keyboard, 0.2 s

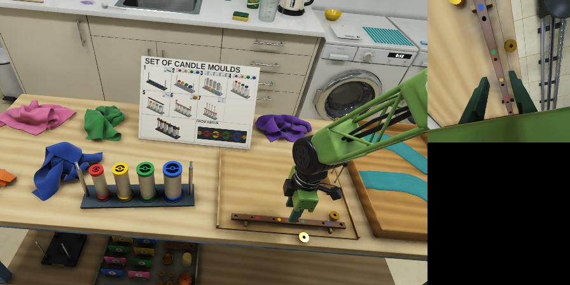R 272 692 464, 0 100 -1, -4 -1 -100, 40. Base. Camera 760, 5 68 73, 100 -8 0

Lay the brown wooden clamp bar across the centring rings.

> d2 f14
